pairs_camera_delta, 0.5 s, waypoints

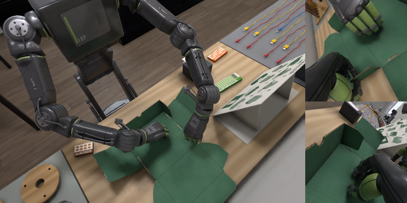R 21 154 860, 23 47 85, 74 -65 16, 19, tips 17 30 125, 21 64 126, 4 64 125, -12 65 122, -28 67 109. L 186 147 812, 36 54 76, 71 -68 15, 0, tips 17 -36 106, 19 -53 108, 6 -43 73, -10 -40 65, -22 -39 58. Base. Camera 807, -10 -58 -81

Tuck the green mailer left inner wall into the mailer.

R: position x=+0 y=+10 z=+16 rotation rx=+0.2 ry=+0.1 rz=-0.3 grip=+9 thumb thumb_x=-8 thumb_y=-9 thumb_z=+1 index index_x=+0 index_y=+0 index_z=+0 middle middle_x=+0 middle_y=+0 middle_z=+0 ring ring_x=+0 ring_y=+0 ring_z=+0 little little_x=+0 little_y=+0 little_z=+0 | L: position x=-10 y=-13 z=-1 rotation rx=-1.0 ry=+1.0 rz=-0.2 grip=+1 thumb thumb_x=+1 thumb_y=-12 thumb_z=-6 index index_x=+3 index_y=+12 index_z=-8 middle middle_x=+0 middle_y=+0 middle_z=-6 ring ring_x=+0 ring_y=+0 ring_z=-5 little little_x=+1 little_y=-1 little_z=-4 | base forward=+0 left=+0 turn_left=+0.0
